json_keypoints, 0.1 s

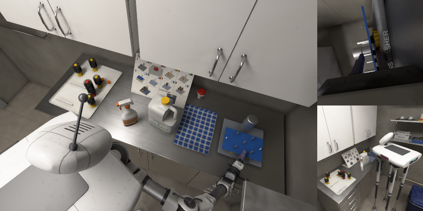R 810 -445 52, 99 9 -6, -5 -3 -100, 35. Base. Camera 196 -274 1124, 40 34 -85, 68 -73 3
{"arm": {"points": [690.5, -456.2, 59.0, 811.3, -444.3, 79.8, 808.4, -445.8, 25.0]}, "base": [0.0, 0.0, 0.000]}

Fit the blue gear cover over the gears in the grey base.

{"arm": {"points": [683.7, -456.5, 58.8, 804.4, -444.7, 79.8, 801.6, -446.1, 25.0]}}
